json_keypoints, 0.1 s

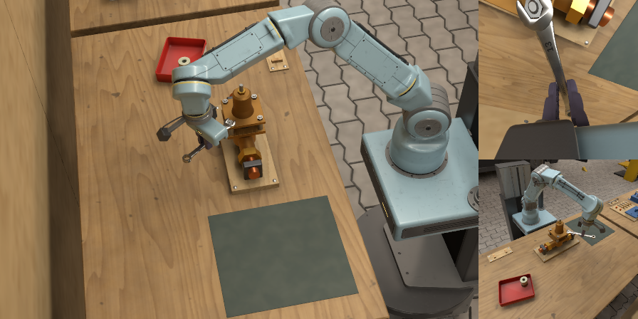R 631 32 153, -5 -2 -100, -55 83 2, 13. Base. Camera 693 1209 1480, -8 -64 -77, -98 18 -5
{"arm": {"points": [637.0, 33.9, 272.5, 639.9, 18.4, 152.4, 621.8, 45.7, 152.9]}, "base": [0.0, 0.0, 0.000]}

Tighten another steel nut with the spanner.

{"arm": {"points": [648.1, 6.2, 271.6, 646.2, -5.0, 151.7, 640.4, 14.1, 151.7]}}
